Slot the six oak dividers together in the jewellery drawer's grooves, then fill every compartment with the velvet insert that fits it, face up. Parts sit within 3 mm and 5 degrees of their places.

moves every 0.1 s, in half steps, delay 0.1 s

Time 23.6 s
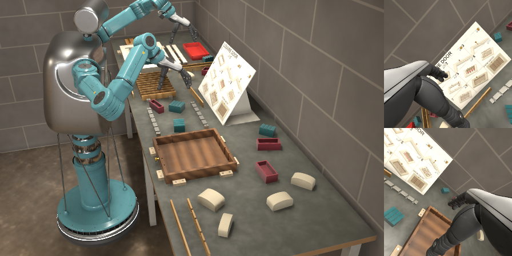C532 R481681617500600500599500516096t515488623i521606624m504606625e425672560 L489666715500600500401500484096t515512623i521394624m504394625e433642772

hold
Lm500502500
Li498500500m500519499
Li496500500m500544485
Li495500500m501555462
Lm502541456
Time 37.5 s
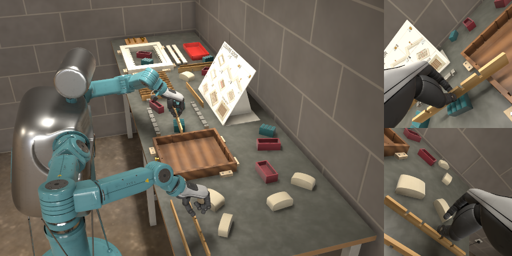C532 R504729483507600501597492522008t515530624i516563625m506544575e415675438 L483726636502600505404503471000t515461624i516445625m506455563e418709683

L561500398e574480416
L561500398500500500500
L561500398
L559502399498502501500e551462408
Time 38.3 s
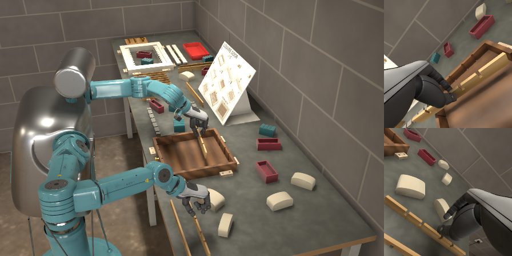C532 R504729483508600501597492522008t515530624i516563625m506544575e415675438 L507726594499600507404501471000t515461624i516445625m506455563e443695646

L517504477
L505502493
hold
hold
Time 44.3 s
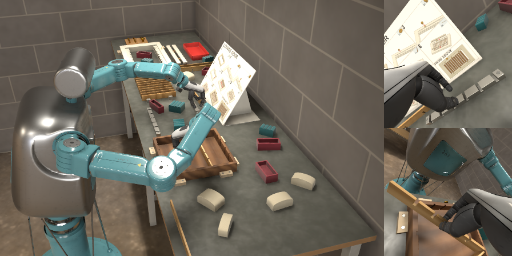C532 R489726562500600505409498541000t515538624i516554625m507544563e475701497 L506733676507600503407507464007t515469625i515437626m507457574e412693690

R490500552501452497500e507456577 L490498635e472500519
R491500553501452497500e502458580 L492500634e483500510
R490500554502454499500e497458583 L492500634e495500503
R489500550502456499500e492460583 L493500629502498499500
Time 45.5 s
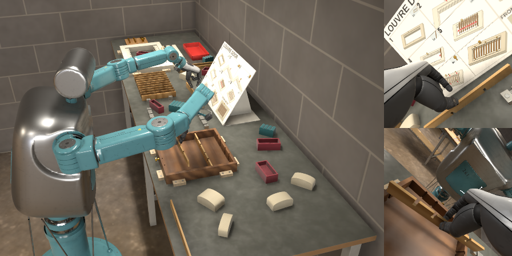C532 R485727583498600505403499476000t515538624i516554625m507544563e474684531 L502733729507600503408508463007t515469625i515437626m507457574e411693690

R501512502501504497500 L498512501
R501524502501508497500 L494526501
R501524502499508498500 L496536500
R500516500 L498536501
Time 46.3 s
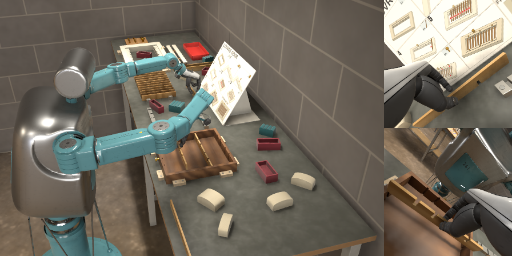C532 R485732583500600505401500484000t515538624i516554625m507544563e475687529 L502742729507600503408508463005t515468625i515438626m507457574e410697691

R499500498503512501500 Lt500494500i501506500
R499502498505510501500 Lt500495500i501506500
R500504496503498501500 Lt500495500i501506500
R501508495496488500500 Lt501497499i501504499
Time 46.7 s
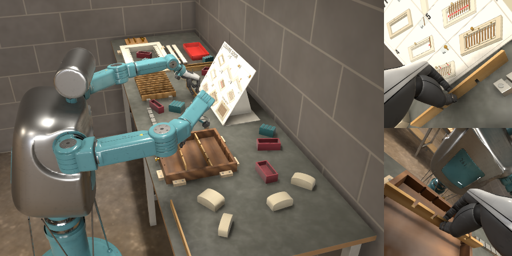C532 R485732583499600507400500492000t514538624i516554625m507544563e476688526 L502743729507600503408508463000t515462625i516444626m507457574e410698691

R501508497492488498500 Lt501493497i501507497m500500498
R500508500492492498500 L498498501t501489495i501511495m500500497
R497504499495494499500 L500484500m500500497
R496504498497496499500 L500466500t501488496i502511496m500500497
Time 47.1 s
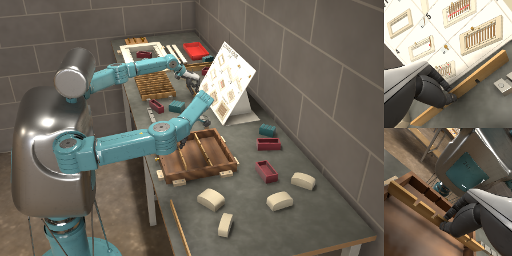C532 R485733583500600502401500484000t514538624i516554625m507544563e475688529 L502743730507600503408508463000t515461624i516445626m507457572e410698691

R494504497499496498500 L500448500m500500497
R496506498498496501500 L500436500m500500497
R503506501494498506500 L500436500m500500497
R508508502493502511500 L502448499498500501500
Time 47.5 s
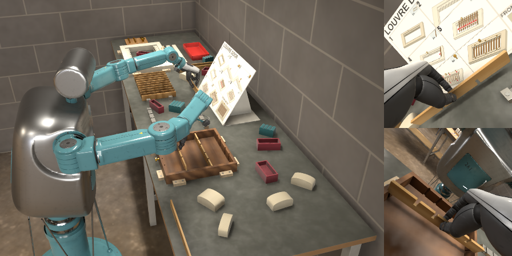C532 R484734583500600501402500481000t514538624i516554625m507544563e475688530 L502731730507600503408508463000t515461624i516445626m507457568e410694691

R506506503495504507500 L500472500m500500497
Rt503509497m500501500 L501490497
R502500499
Lm500499498
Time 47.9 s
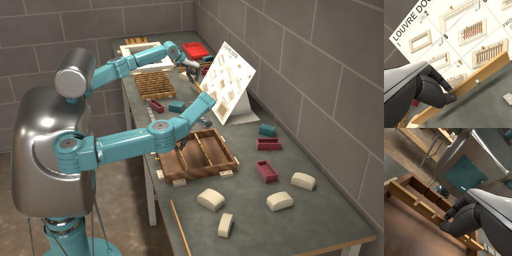C532 R485735583495600498402495483000t514538624i516554625m507544563e473689534 L502726729507600503407507463000t515461624i516445626m507457565e412691690

L501500497
R501508502499500503500 L501500481500506500500
R499516503 L500502463500512500500
R500522500e500506500 L501502442500518500500e472502516
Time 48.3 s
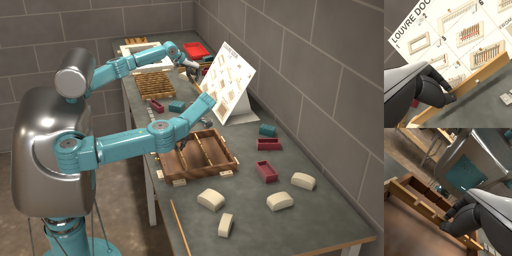C532 R485736583494600498402494483000t514538624i516554625m507545563e473690535 L502726727507600502406507465000t515461624i516445626m507456564e411691690

R501522495e501504495 L499500427498522501500
R501522497e501508497 L501498417498526501500
R500524500t502507498i501493497 L500500412498528501500
R501518502t501502499i500498499 L501502409498528501500
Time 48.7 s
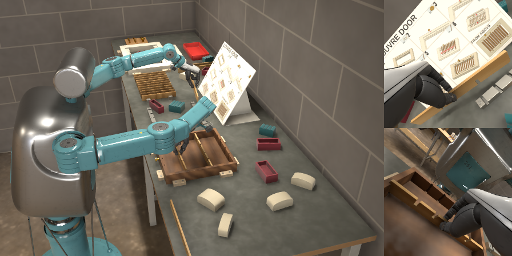C532 R485741583494600498402494483000t514538624i516554625m507545563e473691535 L502726711507600501402507481000t515461624i516445626m507456564e406691693

R500508500t500499500i500501500 L501500409498528501500
R500502500t500498500i500501500 L500498412497528502500
Rt500498500i500502500 L500500412497528502500
Rt500498500 L502500411499528503500
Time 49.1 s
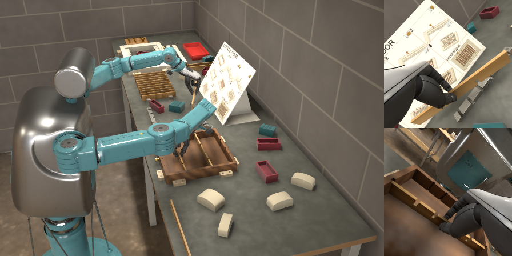C532 R485742583494600498402494483000t514536624i516556625m507545563e473693535 L502726692506600499400506502000t515461624i516445626m507456564e404693694

Rt500495500i499507500m500500502 L501500409499530503500t503489497m500499499e512498493
Rt501496500m500501504 L501500409498530501500e514496492
R500494500t501496501m500499507 L500500412498528501500
R500470500m500499504 L500500412498528501500
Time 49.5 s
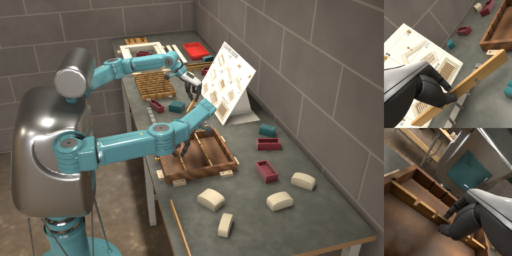C532 R485742583494600498402494483007t514532624i515562625m507545566e473693535 L502726673505600497403505523000t516461625i516445626m507455563e407693693

R501448497500502500500m500498505 L501500409499528503500
R509452479500512500500m500499504 L501500409499528503500
R518468455500528500500 L501500409498528501500
R531486429501544502500m500500502e522492397 L501500409498528501500
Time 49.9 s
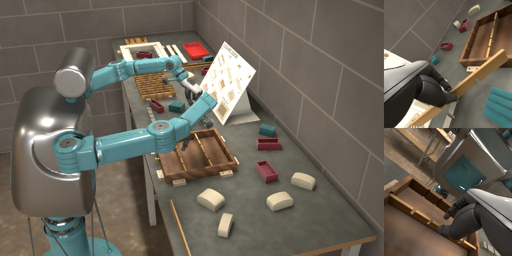C532 R486734580494600498401494489008t515530625i515564625m507543572e474689532 L502726654502600496409504542000t516461625i516445626m507455563e412694689

R537496412501554502500m500501502e517496377 L500498412499528503500e534496476
R540500401500560500500e507500367 L500498412499526503500e536494470
R542500397500564500500e493504368 L501498409500526500500e537498467
R544500396501566502500e483504374 L501500409500528500500e539502464
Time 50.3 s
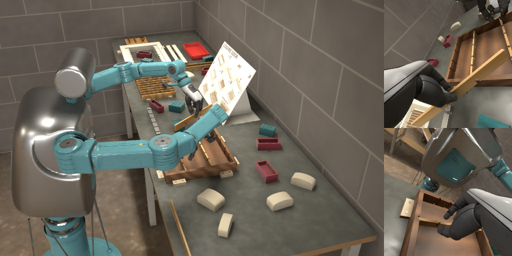C532 R494732561494600501405494529008t515530625i515564625m507544574e477688508 L502726635500600496420503559000t516461625i516445626m507455563e419694684

R546500395501566502500e473504381 L502502411499528503500e541500458
R545500393500566500500e466502388 L502500411499528503500
R543500394500566500500e456502396 L499498410500528500500
R543500394500566500500e454502409 L499500410500528500500
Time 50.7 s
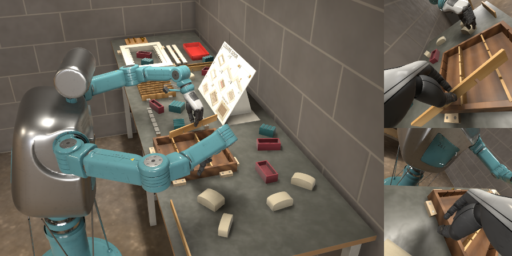C532 R503733539495600504430493571009t515530625i515564625m507544574e472689483 L502726616498600496434502575000t516461625i516445626m507455563e428694675

R544500396500566500500e454502420 L502500411499528503500
R544500396500566500500e452502428 L501500409501528502500
R544500396500566500500e451502436 L500500412500528500500
R543498394502564499500e451500443 L501498417500526500500
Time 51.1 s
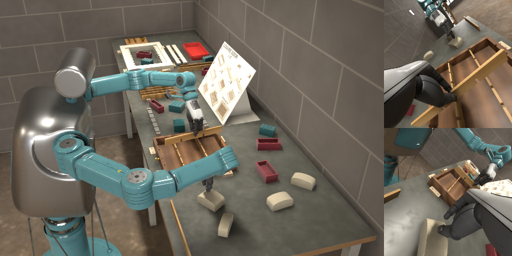C532 R513732517497600507471493596009t515530625i515564625m507544574e462689465 L502726597497600497451501587000t516461625i516445626m507455563e436694663

R541498395499564498500 L500500424501522502500
R542496397499566498500 L500502440500518500500
R544496396500566500500 L499506459500512500500
R544496396500566500500 L500506479500506500500
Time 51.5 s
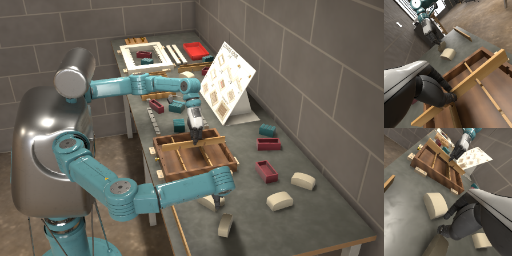C532 R522732495501600508519492598009t515530625i515564625m507544574e452690454 L501727582496600497465501594000t516461625i516445626m507455563e442693650

R542498397499564498500
R539498404499562498500 Lt501489496
R537496412499556498500
R530498432499544498500
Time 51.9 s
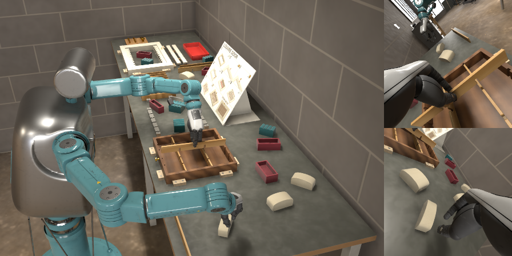C532 R530731473504600506561492579009t515530625i515564625m507544574e446690449 L501727580496600498466501594000t515461625i516445626m507455563e443694647

R520498451499530498500
R511500475500516500500
hold
hold
